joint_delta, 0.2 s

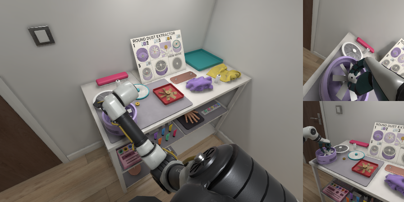R joints 19 12 113 -1 -95 20, 498 -316 891, -1 0 -100, 94 -34 0, 24, tips 15 27 124, 24 66 125, 6 66 125, -10 43 55, -22 42 51. Torso joints 321. Base. Head -47 42. Camera 75 -65 1425, 47 -54 -69, -73 -68 4

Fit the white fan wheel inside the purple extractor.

R494499495499511501485t501512497i499493498m500493498r500500500l500500500 B500500500 E501500
